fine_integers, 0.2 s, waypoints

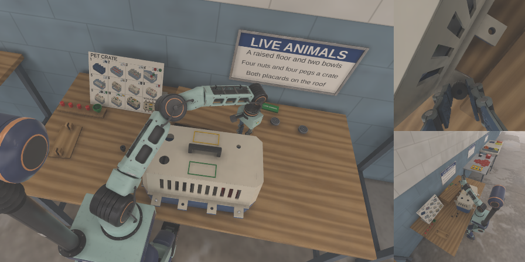R 516 -414 187, 0 0 -100, 68 74 0, 26. Base. Camera -223 -269 1192, 58 6 -81, 17 -98 5
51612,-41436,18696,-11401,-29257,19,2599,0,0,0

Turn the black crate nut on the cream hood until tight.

51817,-41139,18696,-11517,-29179,-109,1738,2,-3,-1
